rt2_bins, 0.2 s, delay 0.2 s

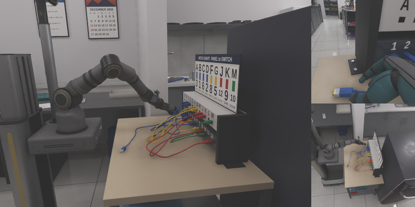R 607 189 36, 40 52 -75, 80 -60 0, 13, tips 12 21 104, 13 58 105, 5 36 62. Base. Camera 366 -1004 394, 10 97 -23, 99 -11 -3

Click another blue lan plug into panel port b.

0 131 132 121 128 128 128 215 128 128 128 128 128 128 128 128 128 128 128 128
